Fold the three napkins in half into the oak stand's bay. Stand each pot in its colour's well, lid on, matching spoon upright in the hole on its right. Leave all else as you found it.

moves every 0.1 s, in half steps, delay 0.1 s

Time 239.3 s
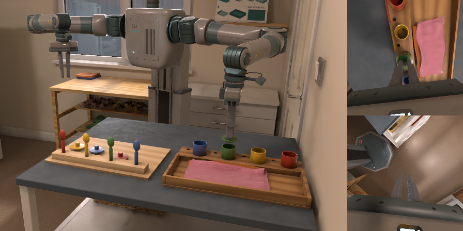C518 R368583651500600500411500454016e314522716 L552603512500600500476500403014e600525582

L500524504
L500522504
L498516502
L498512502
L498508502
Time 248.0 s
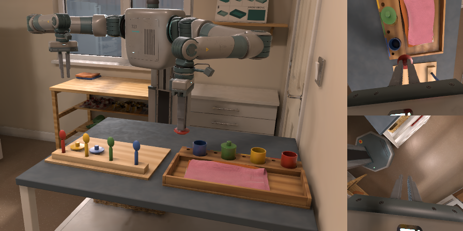C518 R368583651500600499411500454016e314522716 L516596514499600500476500403014e585527568

L630496491500500498500
L630496489
L628496489
L627496487
L625498487
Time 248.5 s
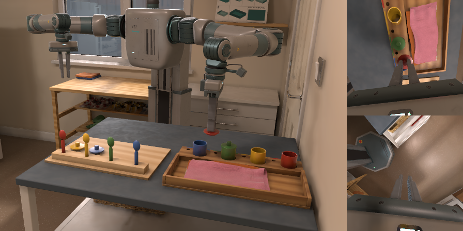C518 R368583651500600500411500454016e314522716 L541596511499600500476500403014e596525578

L623498483
L621498482
L618496480
L616498480500500498500
L612500481
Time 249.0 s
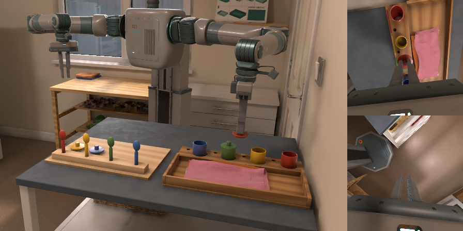C518 R368583651500600500411500454016e314522716 L564596507499600500476500403014e603524584

L608502479
L604504480
L600506480
L594508481
L588510481
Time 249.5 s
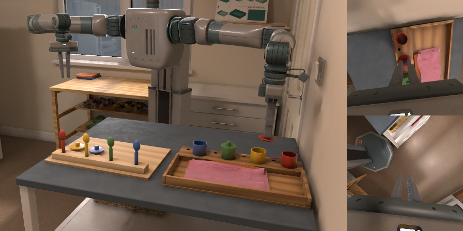C518 R368583651500600500411500454016e314522716 L585597503499600501476501403014e604524586

L583514484
L573518485
L553514492
hold
hold
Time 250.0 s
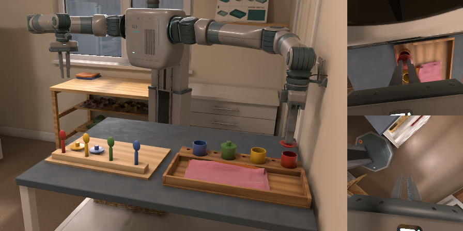C518 R368583651500600500411500454016e314522716 L599600500500600501476500403014e602525584

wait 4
L498496502
hold
hold
L496504502
L496512502
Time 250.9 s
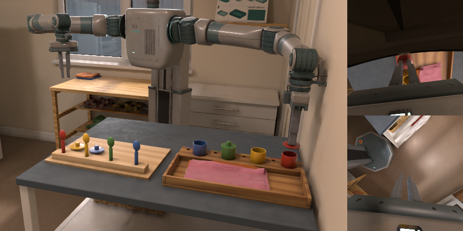C518 R368583651500600500411500454016e314522716 L600600499500600500476500403014e602525584

L497520504
L498524504
L498526504
L498524502
L498520502
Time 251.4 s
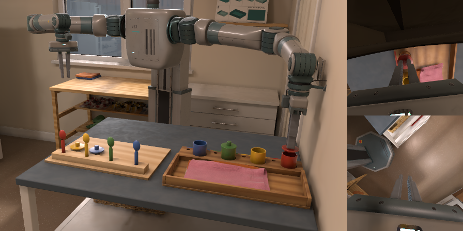C518 R368583651500600500411500454016e314522716 L600605500500600500476500403014e602526584

L500516502
L500514504
L500510504
hold
hold
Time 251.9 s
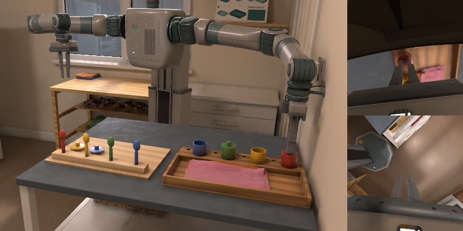C518 R368583651500600500411500454016e314522716 L600609500500600500476500403014e602526584

hold
L498498502500500500522
hold
hold
hold
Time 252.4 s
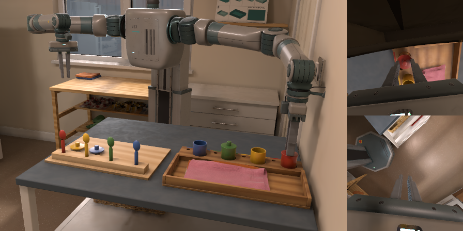C518 R368583651500600500411500454016e314522716 L600609499500600500476500403036e602526583

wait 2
L491474505
L479454509
L463446512
L448454516
L430466518
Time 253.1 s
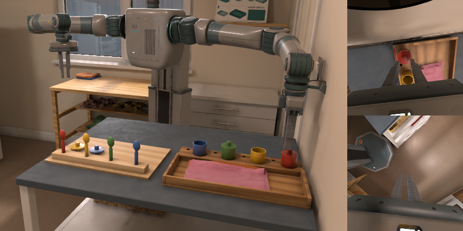C518 R368583651500600500411500454016e314522716 L595603501500600500476500403036e603525585

L416474520
L404480524
L398486524
L394490525
L392494525
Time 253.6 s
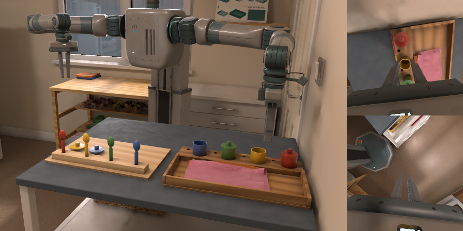C518 R368583651500600500411500454016e314522716 L577599504501600500476500403036e603524585

L392496525
L390496525
L386498524500502502500
L382498524
L380498522500502502500
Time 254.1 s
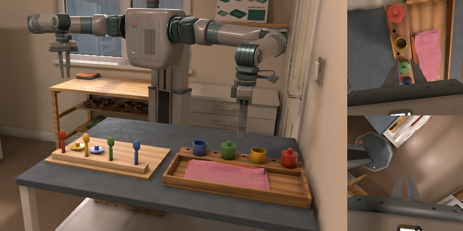C518 R368583651500600500411500454016e314522716 L556599508500600500476500403036e600526581

L378498523e461510460
L378498523500502500500
L376498523500504500500
L374498523
L374498523500504500500
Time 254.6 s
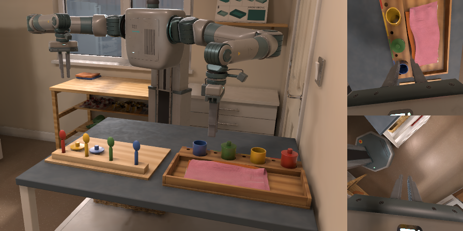C518 R368583651500600500411500454016e314522716 L532599512500600500474500403036e591528574

L372498523
L372500523500504502500
L372502523500504502500
L370502524500506502500e415516448
L370504522500506500500
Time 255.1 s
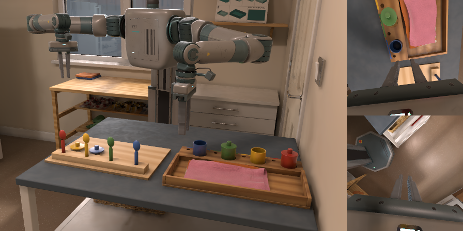C518 R368583651500600500411500454016e314522716 L507600516500600500471500404036e578532564

L372504521500506500500
L372506521500506500500
L373508519500508500500
L373508519
L373510519500508502500e395514464
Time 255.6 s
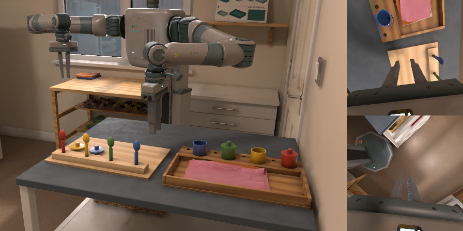C518 R368583651500600500411500454016e314522716 L482602519500600501467501406036e560536555

L375510519498506502500
L377512519498508502500
L380512520498506500500
L382512520500506500500
L384512520
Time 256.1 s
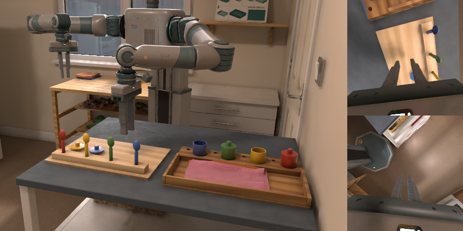C518 R368583651500600500411500454016e314522716 L459604523500600500463500407036e539538550

L388512519500504500500
L389512519
L390514521498504500500e393508499
L392514521e394506503
L396516520498504502500e398508506
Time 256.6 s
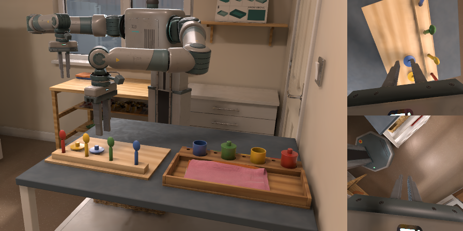C518 R368583651500600500411500454016e314522716 L437607526501600500461501408036e519541549

L401520518e400510510
L409524517
L419532516
L431542514
L453554510
